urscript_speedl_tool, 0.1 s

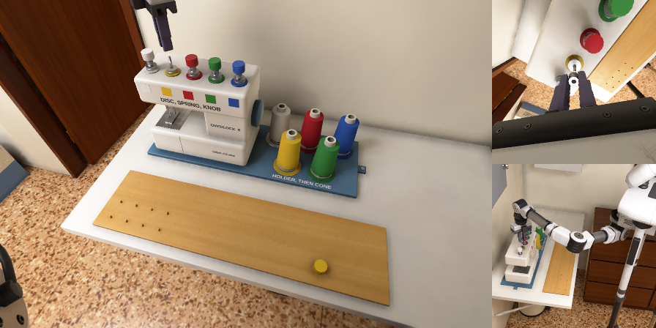R -177 281 586, 0 100 0, 48 0 -88, 14. Base. Camera 588, -1 76 65, 100 1 0

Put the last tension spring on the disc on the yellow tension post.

speedl(in_tool([0.000, 0.000, 0.000, 0.00, 0.00, 0.00]), a=5)
rq_move(228)
set_base([0.000, 0.000, 0.00])
